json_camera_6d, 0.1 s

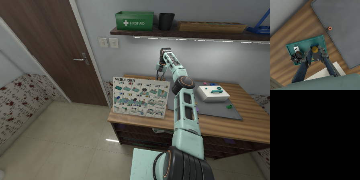R 241 -101 909, 1 69 72, 87 35 -35, 26. Base. Camera 684, 0 -69 -72
{"arm": {"position": [0.241, -0.101, 0.909], "rotation": [0.497, -0.628, 0.599, 0.868, 0.355, -0.348], "gripper": 0.026}, "base": [0.000, 0.000, 0.000]}

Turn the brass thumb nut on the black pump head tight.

{"arm": {"position": [0.238, -0.104, 0.910], "rotation": [0.829, -0.407, 0.384, 0.560, 0.602, -0.569], "gripper": 0.000}, "base": [0.000, 0.000, 0.000]}
